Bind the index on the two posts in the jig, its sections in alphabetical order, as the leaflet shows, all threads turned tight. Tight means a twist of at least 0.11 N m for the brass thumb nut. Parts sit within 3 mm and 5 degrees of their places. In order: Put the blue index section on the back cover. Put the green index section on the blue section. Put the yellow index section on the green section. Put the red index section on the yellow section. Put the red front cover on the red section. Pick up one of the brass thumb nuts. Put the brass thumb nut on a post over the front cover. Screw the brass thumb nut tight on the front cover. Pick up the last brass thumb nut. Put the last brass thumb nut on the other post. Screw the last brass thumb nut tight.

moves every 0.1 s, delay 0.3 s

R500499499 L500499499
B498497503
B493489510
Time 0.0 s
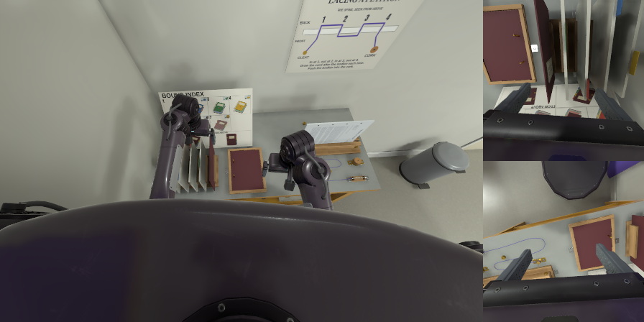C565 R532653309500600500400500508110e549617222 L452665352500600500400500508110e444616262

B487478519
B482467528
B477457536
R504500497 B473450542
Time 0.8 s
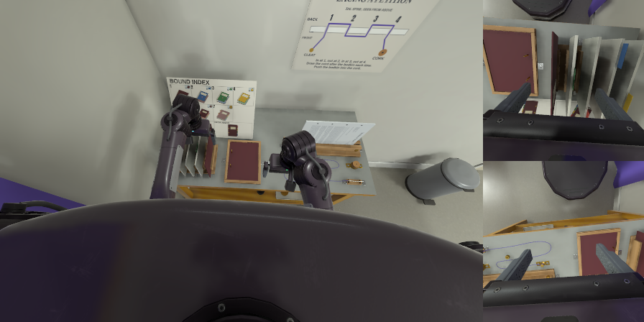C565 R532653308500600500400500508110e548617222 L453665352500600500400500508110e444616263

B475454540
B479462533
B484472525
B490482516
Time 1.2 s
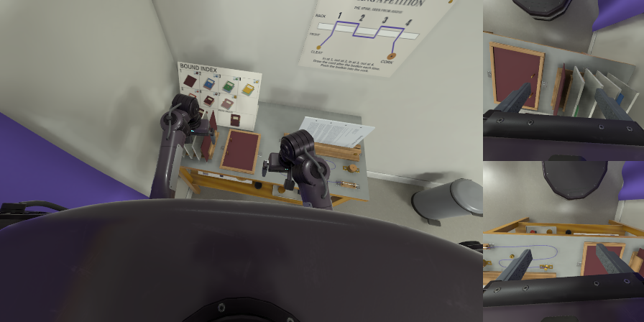C565 R531653309500600500400500508110e548617223 L452665352500600500400500508110e443616263

hold
hold
hold
hold
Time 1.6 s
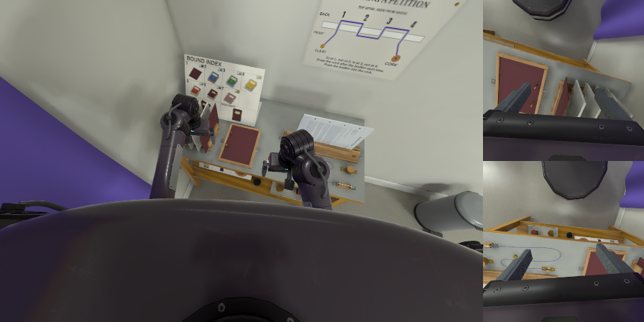C565 R531653310500600500400500508110e547617224 L451665353500600500400500508110e442616264

hold
hold
hold
hold
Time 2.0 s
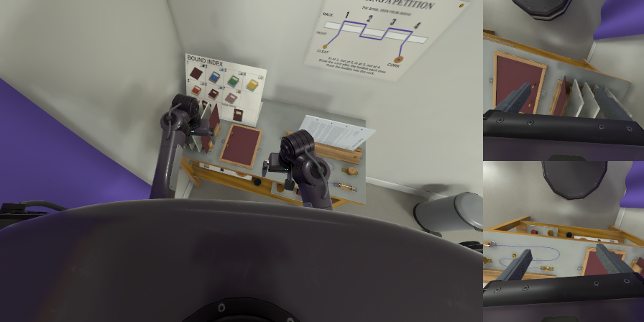C565 R532653308500600500400500508110e549617222 L453665352500600500400500508110e444616262

hold
hold
R501497504504497499500 L497499500504498500460
R502493510508493499500 L493498500509496500460
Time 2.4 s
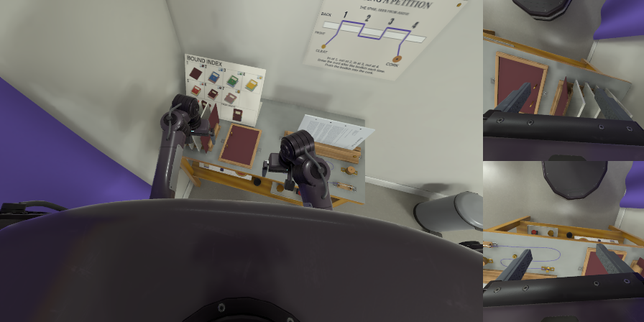C565 R532653309500600500400500508110e548617222 L452665352500600500400500508110e444616263

R503489518512488498500 L489497501514493500460
R502486524515485497500 L484496503518491500460
R502482528518482497500 L481496504522491501460
R501479530519480497500 L479495505525491501460
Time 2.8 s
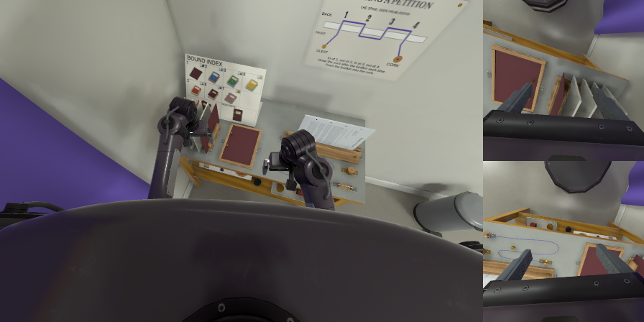C565 R532650314501599511400502498110e552617223 L449665353500599512400500502090e440617257

R499477530520479496500 L478494505526493501469
R498476528520479495500 L478493505527495501500
R497475525518479494500 L479492504528497501500
R496474524518478494500 L479491504528500501500
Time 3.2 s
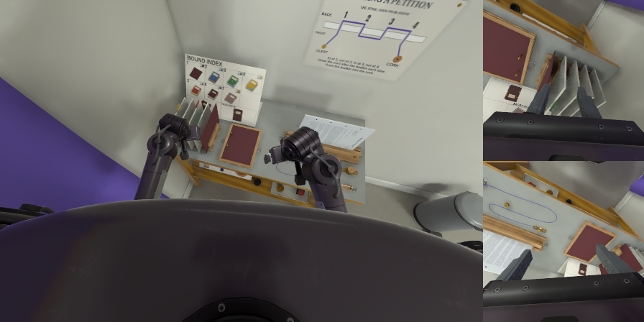C565 R533643325500594535404510474110e559617225 L442663355496591542401500490040e430618245

R494474522518477494500 L479491504528502501500
R493473520517477494500 L479490503528504501500
R492473517516478493500 L480490502527507502500
R491473515516478492500e528490514 L481490502526510502500
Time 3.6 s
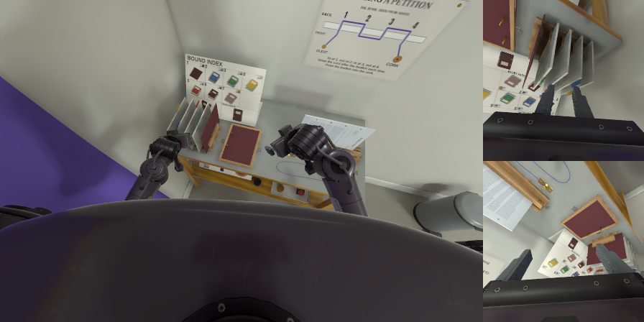C565 R531630338491579561422532447110e574615230 L431659358494562578401504488030e411611229

R490474513516477492500 L482491502525512501500
R490474511516476492500 L484490501524514500500
R489474508515476492500 L486491499520515500500
R489475505514477492500 L489492498517514500500
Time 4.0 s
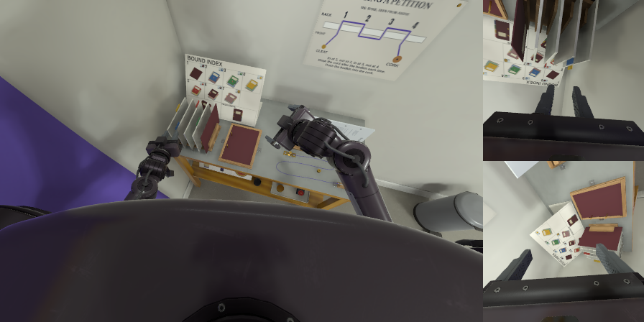C565 R527620345479567572445552435110e582612235 L423656359503533595400504501030e407607224

R490478502512479492500 L492494499512511500500
R492482501511481493500 L495496499508507500500
R494486500508486495500 L498497499504504500500
R497490499505491497500
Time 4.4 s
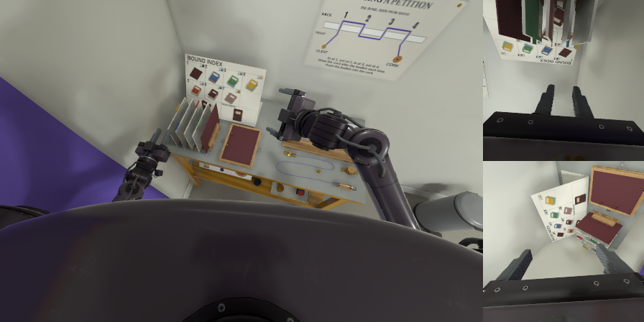C565 R522608348458554573480573435110e592607242 L417653359525504597403501525030e400604228

R499495498503495498500
hold
hold
hold
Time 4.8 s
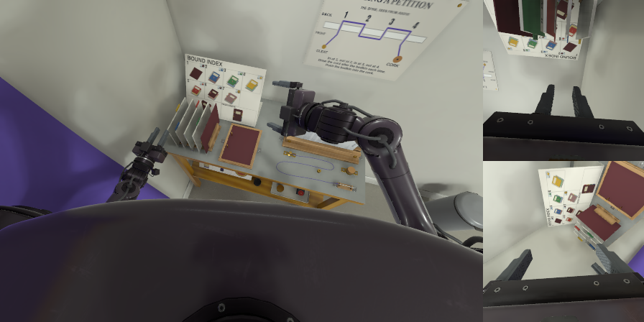C565 R520604349450550571495580440110e595605244 L416652359528500596404500528030e399604229

hold
hold
L501498498
R501499498
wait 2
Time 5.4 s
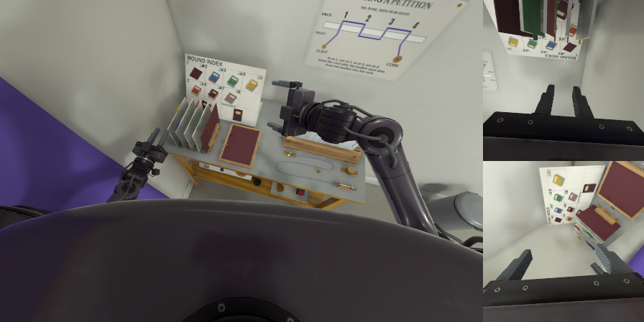C565 R520604349450550571495580440110e595605244 L417652359528500596404500528030e399604229

R501499499
hold
R501501499 L501500499
R501505498e498507500 L501505499e501507501
R501511498e498514501 L501511499e501514501
R500517499e499519502 L500516499e500519501
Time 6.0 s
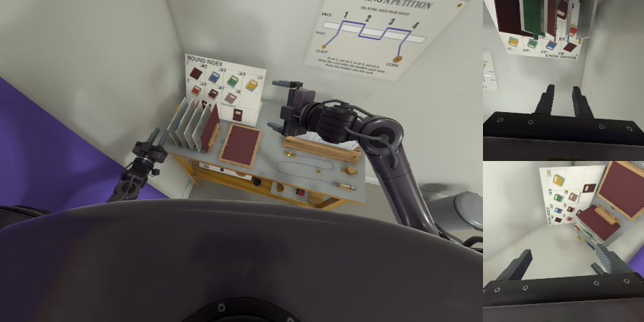C565 R520604349450550571495580440110e595605244 L417652359528501596404500528030e399604229

R500521499e499521500 L500521499e501521502
R500524499e499521498 L500525499e502522503
R501524499e500520498 L501524499e502522503
R501522498e500520500 L501520499e501521502
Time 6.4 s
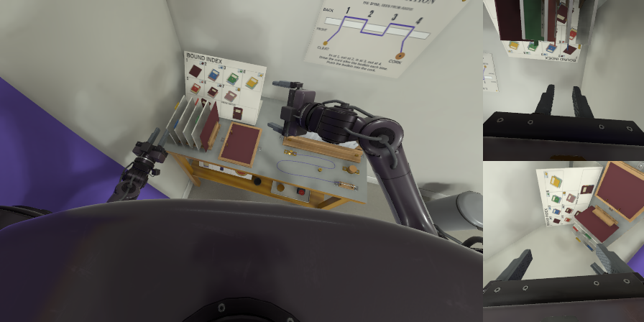C565 R520605349450550571495580440110e594606244 L417652359528500596404500528030e400606229

R501520498e499521501 L501518499e500521501
R500519499e499521501 L500519498e500521501
R500518499e500520502 L500518499e500520501
R500518499e500520502 L500518499e500520501
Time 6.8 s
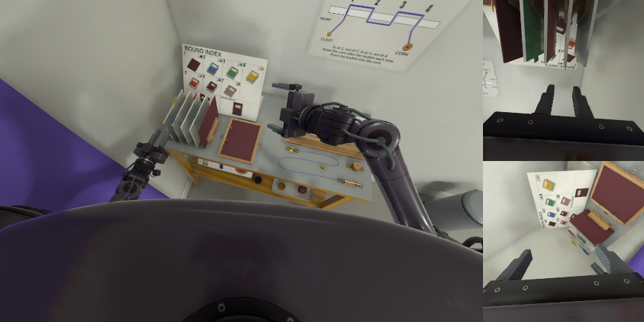C565 R520606348450550571495580440110e594606243 L417654359528500596404500528030e400606230

R501519499e500520501 L500519499e500520502
R501519499e500520501 L500519499e500520502
R501519499e500520501 L501518499e500520501
R500519498e500520501 L501518499e500520501
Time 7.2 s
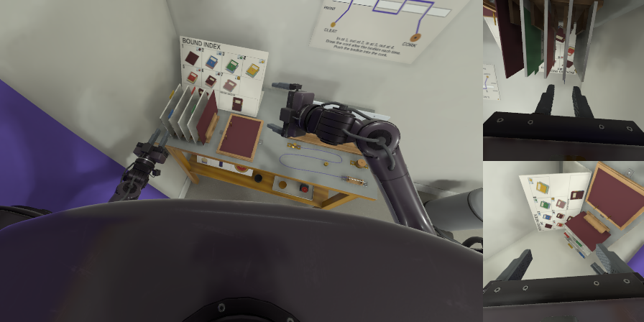C565 R520606349450550571495580440110e594606243 L417654359528500596404500528030e400606230

R500518498e500520502 L501518499e500520501
R501519499e500520502 L500518499e500521501
R501518499e500520502 L500518499e500520501
R500514499e500520504 L501514499e498519499
